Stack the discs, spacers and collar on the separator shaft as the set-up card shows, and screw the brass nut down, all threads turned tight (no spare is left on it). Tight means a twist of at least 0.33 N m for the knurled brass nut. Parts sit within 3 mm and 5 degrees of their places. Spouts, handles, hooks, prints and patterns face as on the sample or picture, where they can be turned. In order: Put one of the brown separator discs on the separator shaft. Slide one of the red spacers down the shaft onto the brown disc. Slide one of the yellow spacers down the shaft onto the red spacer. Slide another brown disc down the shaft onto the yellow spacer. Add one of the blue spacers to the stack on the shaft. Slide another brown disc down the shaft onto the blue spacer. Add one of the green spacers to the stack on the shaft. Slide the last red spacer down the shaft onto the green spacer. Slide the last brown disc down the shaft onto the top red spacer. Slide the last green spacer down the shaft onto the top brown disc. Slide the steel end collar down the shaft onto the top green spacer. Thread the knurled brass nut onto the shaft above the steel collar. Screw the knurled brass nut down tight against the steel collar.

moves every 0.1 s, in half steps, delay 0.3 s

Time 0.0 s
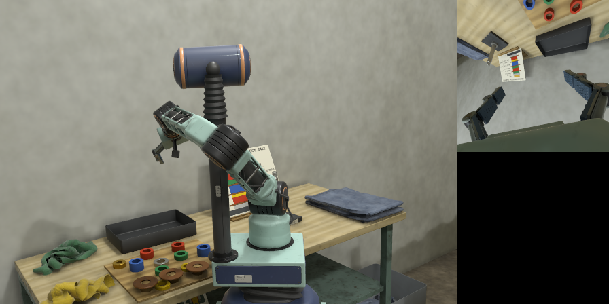C512 R448591678502561579407530480138e491559548

hold
B500499503
B500496511
B500493522
B500489533
B500485543
B500482552
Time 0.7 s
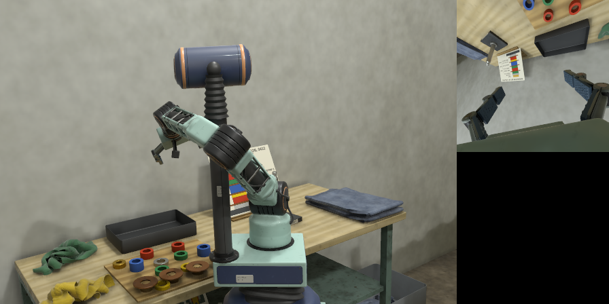C512 R448591677501561579407530478138e493559548

B501480560
B501478567
B501476572
B501474576
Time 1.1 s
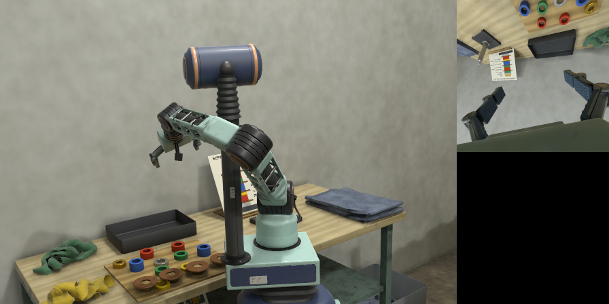C512 R445591665490561579411530465138e506560544

B502474578
B502474578
B501474577
B501475574
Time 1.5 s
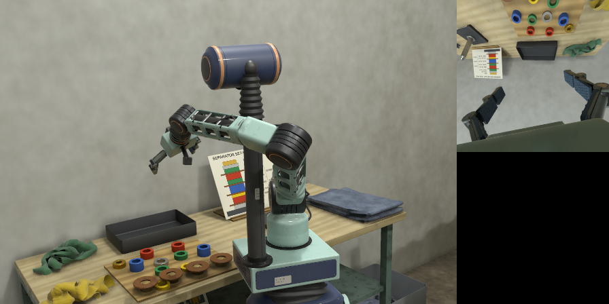C512 R445591647473561575421530446138e530560542

B501477571
B501479564
B501481557
B501484548
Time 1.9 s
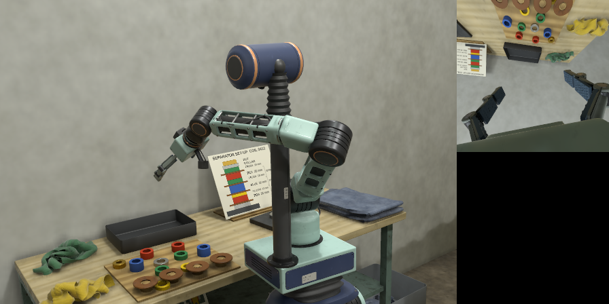C512 R449591628456561566436530430138e556560546

B500487539
B500490530
B500494519
hold
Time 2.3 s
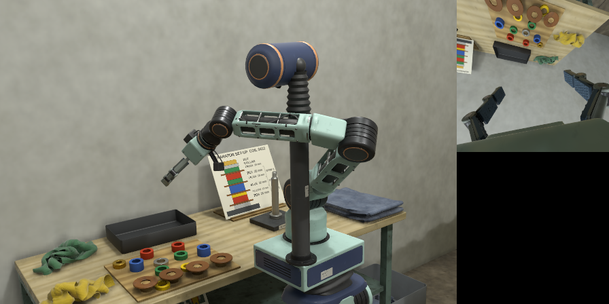C512 R454591615446561558448530420138e574560553

hold
hold
hold
hold
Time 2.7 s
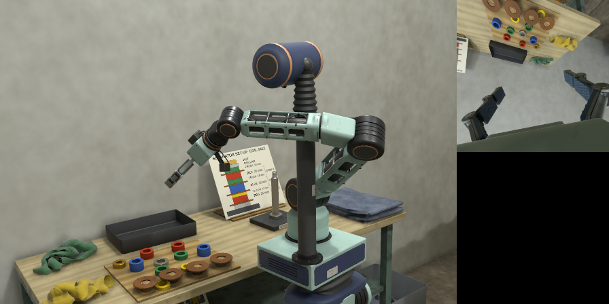C512 R456591612443561555452530417138e581560556

R501482480501500504460e512494509
R501462459499500510460e523488521
R502442438498500514460e526494518
R503430428497502518465
R505422421497502520500
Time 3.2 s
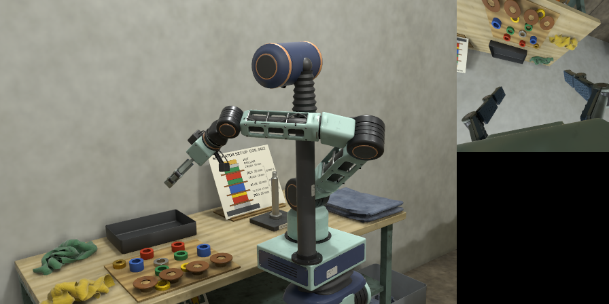C512 R455589610442560555452530418137e582559557

R507420423495500519500
R507416427493498519500e506512493
R508416432491498518500e502508494
R510412434489498518500e499502498
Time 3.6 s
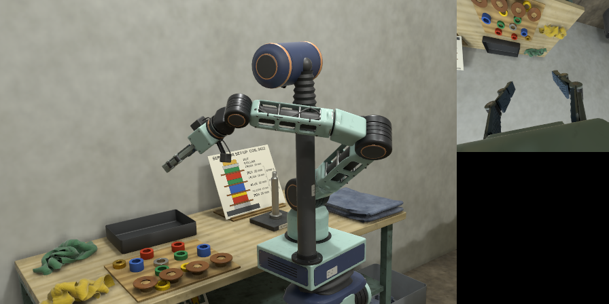C512 R457575595436554554448521417094e586560558

R511408439488496520500e497496503
R513406445488496520500e496490507
R514404448486494519500e493486509
R515402454486494519500e493482511
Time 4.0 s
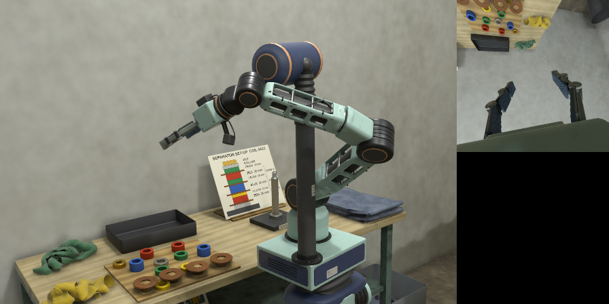C512 R459556579428548550447508416094e587562557

R517400459486492519500e492478514
R520398466484492521500e493476519
R521396475482490520500e494474523
R525396484480490519500
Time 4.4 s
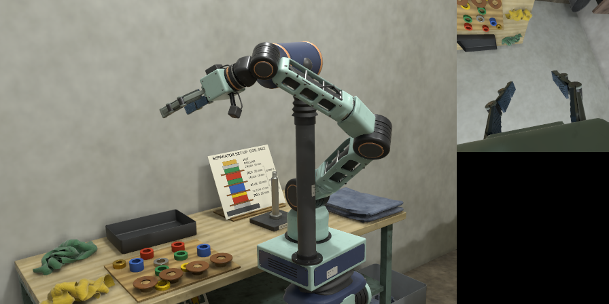C512 R463535568420542543450492414094e585559559

R531394494478490521500
R536400506473490522500
R538408519469490521500
R539422531469490516500e516476540
